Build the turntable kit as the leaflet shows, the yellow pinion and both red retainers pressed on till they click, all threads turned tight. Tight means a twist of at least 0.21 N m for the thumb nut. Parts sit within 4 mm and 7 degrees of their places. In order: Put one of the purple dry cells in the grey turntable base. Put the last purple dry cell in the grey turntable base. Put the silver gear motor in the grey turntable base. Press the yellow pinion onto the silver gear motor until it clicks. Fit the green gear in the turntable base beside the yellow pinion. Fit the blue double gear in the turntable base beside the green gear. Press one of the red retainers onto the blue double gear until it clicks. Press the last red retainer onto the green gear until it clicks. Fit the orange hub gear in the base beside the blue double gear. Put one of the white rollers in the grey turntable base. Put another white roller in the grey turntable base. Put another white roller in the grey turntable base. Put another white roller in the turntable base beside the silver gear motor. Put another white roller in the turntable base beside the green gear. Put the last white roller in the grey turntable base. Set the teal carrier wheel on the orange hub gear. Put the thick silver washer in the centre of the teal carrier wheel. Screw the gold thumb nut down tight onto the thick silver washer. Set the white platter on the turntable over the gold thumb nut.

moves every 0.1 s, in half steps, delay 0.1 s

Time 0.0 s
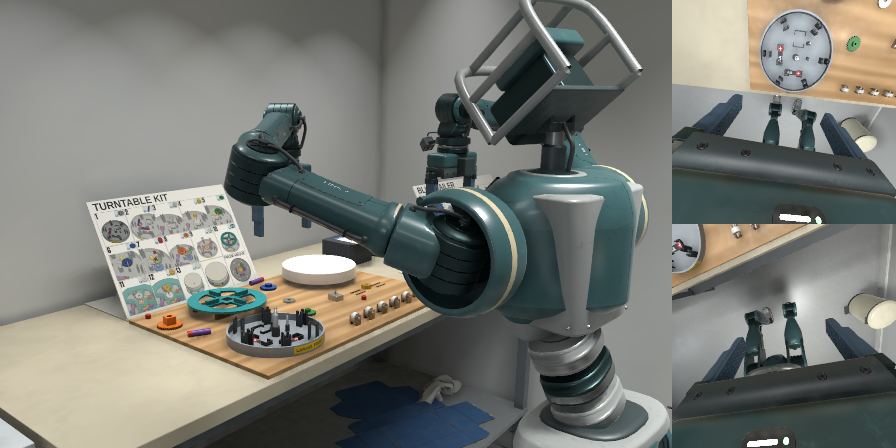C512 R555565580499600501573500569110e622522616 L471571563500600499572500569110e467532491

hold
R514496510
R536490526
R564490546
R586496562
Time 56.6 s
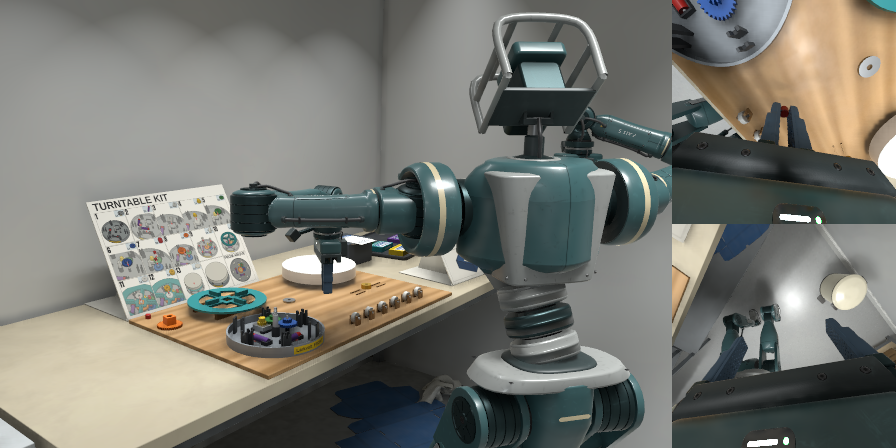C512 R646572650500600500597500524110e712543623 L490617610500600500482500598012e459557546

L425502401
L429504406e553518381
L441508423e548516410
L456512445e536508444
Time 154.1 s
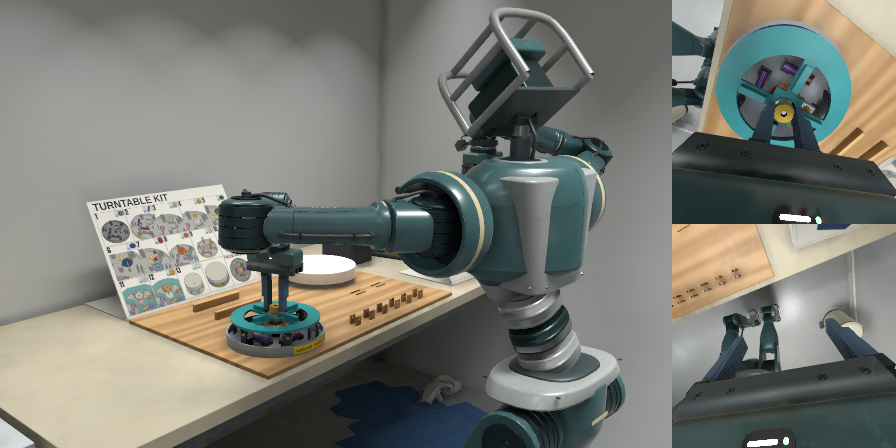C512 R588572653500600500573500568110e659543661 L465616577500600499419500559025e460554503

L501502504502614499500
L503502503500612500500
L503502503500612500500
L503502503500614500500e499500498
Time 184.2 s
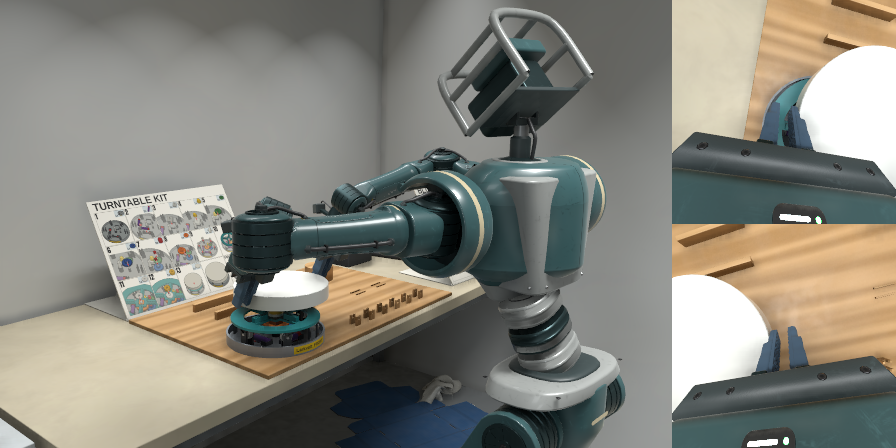C512 R484610606467589530565499576013e558548639 L447610561466590527565501576014e475557470

R490498457 L497498465500500500500
R494498481 L501500491
hold
R498498494498496501500
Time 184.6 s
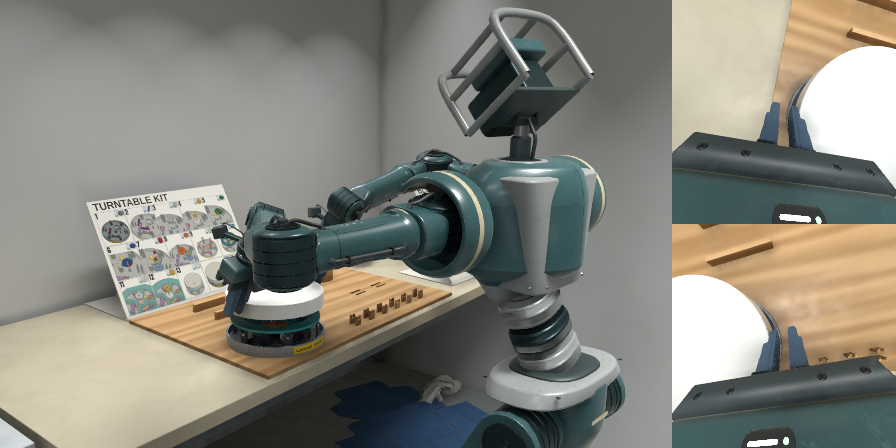C512 R483610599466589529565500576013e556548636 L446610554466590527564501577014e478558466

hold
hold
R499510492 L505508503
R499520492 L507518502
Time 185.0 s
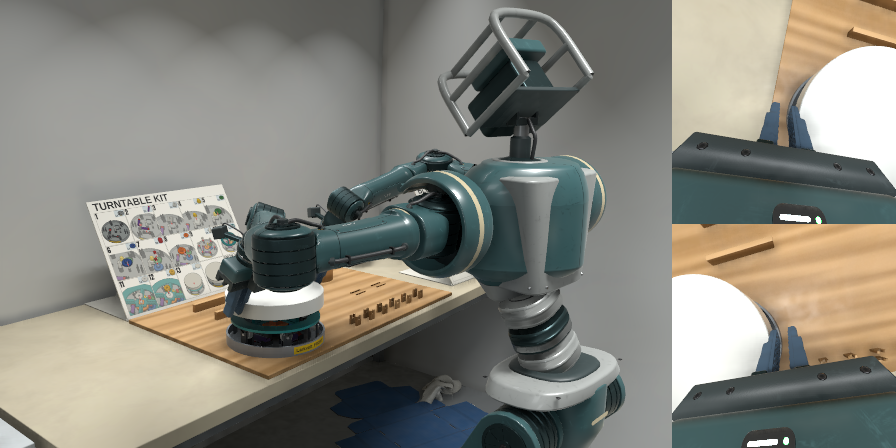C512 R483610599466589529564500576013e556548636 L446610554466590527564501577014e478558466

R499522492 L507522502
R498520494 L506520504
R498518494 L506518504
R498514494 L504514505
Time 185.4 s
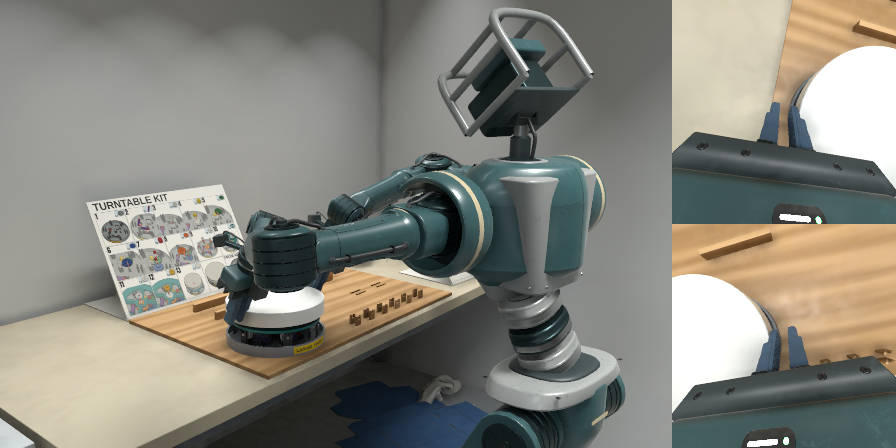C512 R483615599466590529564500576013e555551636 L446615554466590527564501577014e478558466

R497512492 L504512505
R497510492 L504512505
R498506494
hold
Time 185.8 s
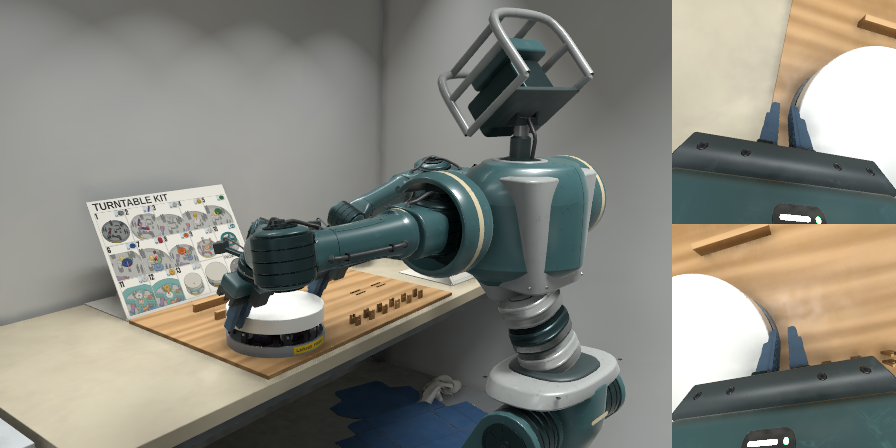C512 R483617599466589529565500576013e555552636 L446618554465590527564501577013e478558466

hold
R501502497 L502502499
R505500503 L496500495
R509496508 L492496490
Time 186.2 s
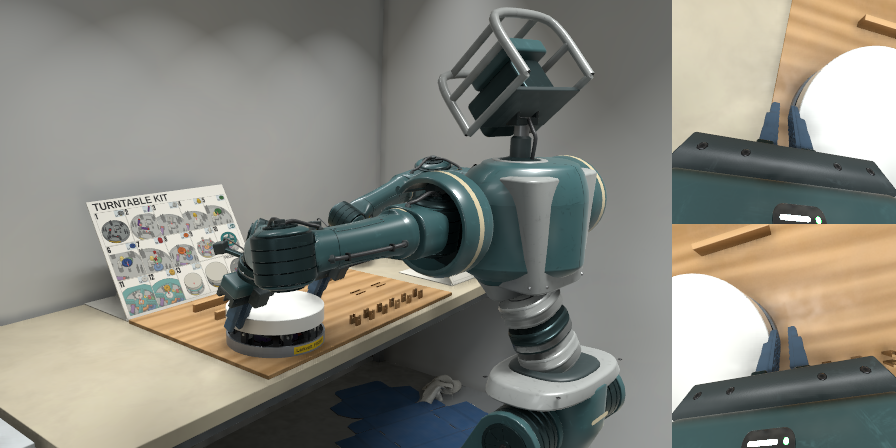C512 R484618599465589528564501577014e556552637 L446618554466590528564501577014e479558465

R513486513 L489486487
R515466514 L489466485
R515446512 L490446482
R515426508 L494428483
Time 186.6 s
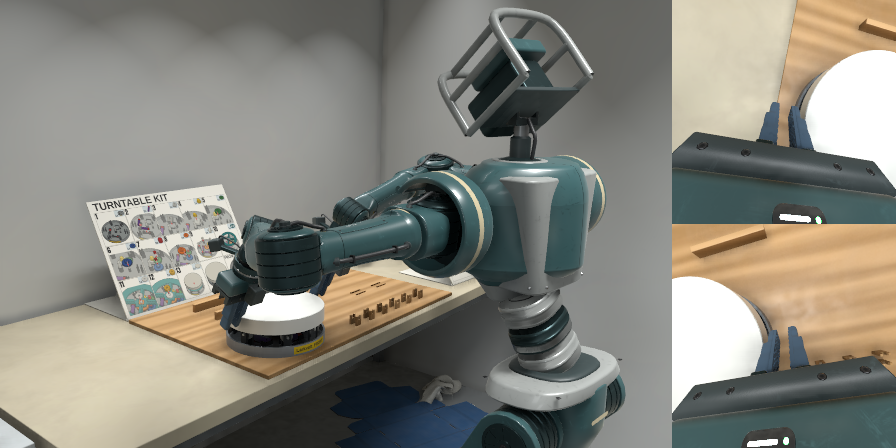C512 R486614601465589528564501577014e558550639 L444614551466590528564501576015e480559463

R516414503500500500540 L496414482500500500540
R515408501500502500540 L501408485500500500540
R514410497500500500540 L506410487500498500540
R511424494500500500540 L508426491500500500540
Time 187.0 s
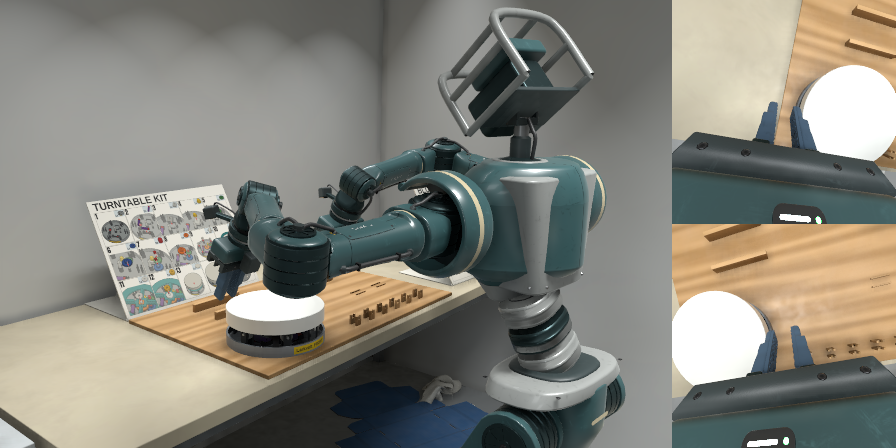C512 R489597603465589528564501577025e561540642 L443597548466590528565500576024e483558461

R508442493500500500540 L506444494500500500540
R503468497500500500540 L503470497500500500540
R500490500500500500540 L501490497498500501540
R500500500500500500540 L500500500498500501540
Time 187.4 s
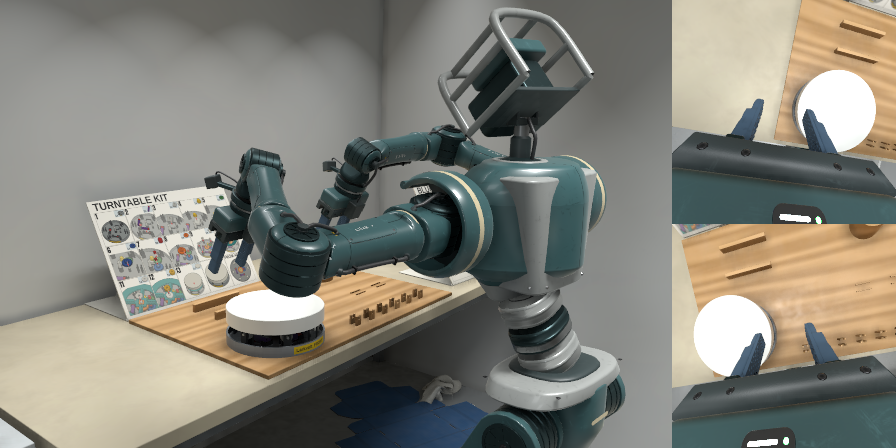C512 R491584601465589528564501577066e563534641 L445584546466590528564500577065e482558462

R500502500500500500540 L500500500500500500540
L500500500500500500532
hold
R500500500
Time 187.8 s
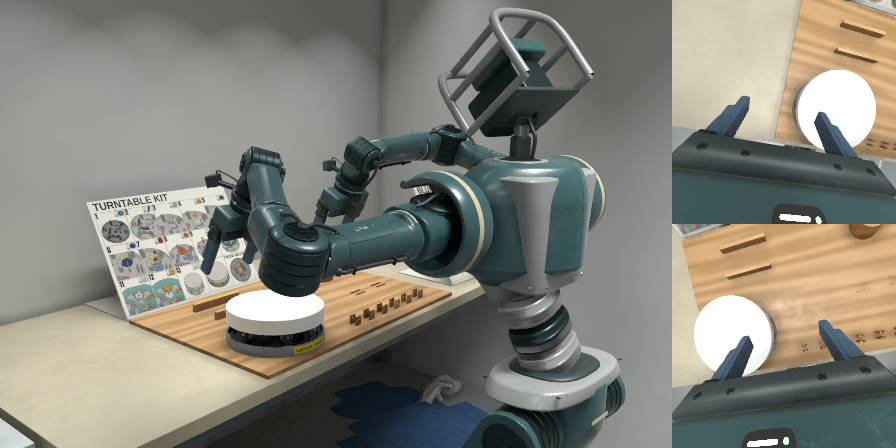C512 R491584602465589528564501577102e563534641 L445584546466590528564501577101e482558462

hold
hold
hold
hold
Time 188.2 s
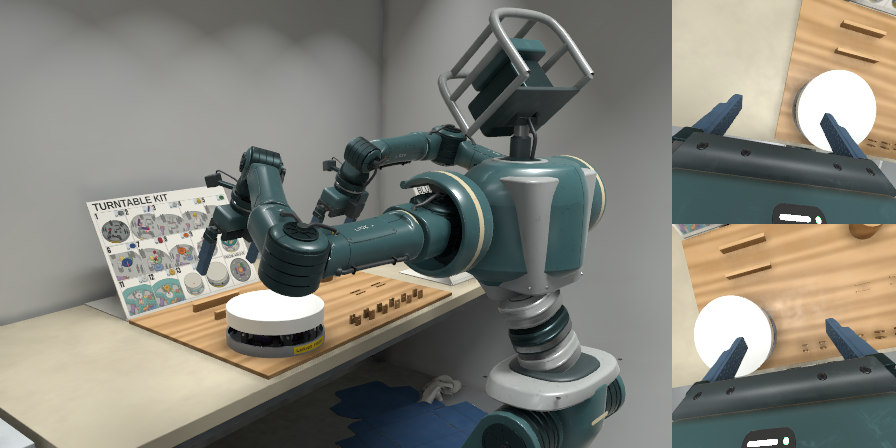C512 R491584602465589528564501577110e563534641 L445584546466590528564501577110e482558462

hold
hold
hold
hold
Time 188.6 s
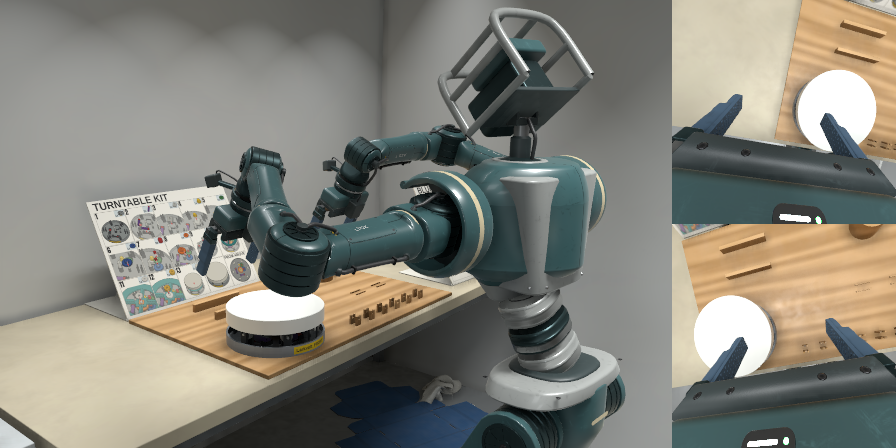C512 R491584602465589528564501577110e563534641 L445584546466590528564501577110e482558462

hold
hold
hold
hold
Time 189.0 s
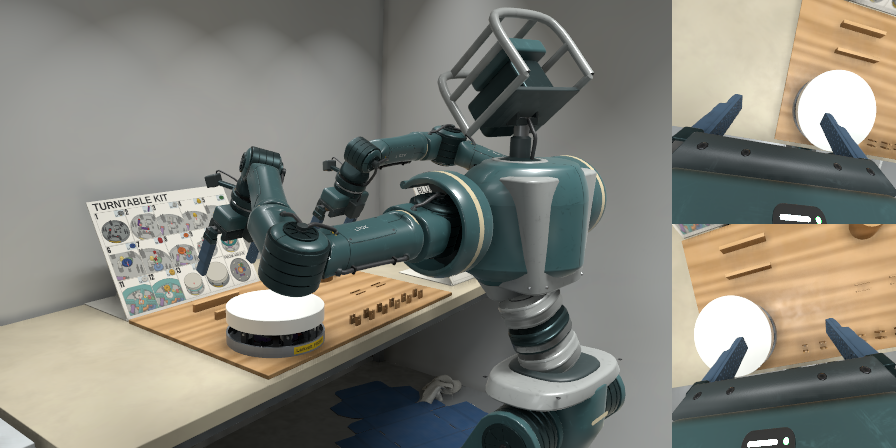C512 R491584602465589528564501577110e563534641 L445584546466590528564501577110e482558462

done
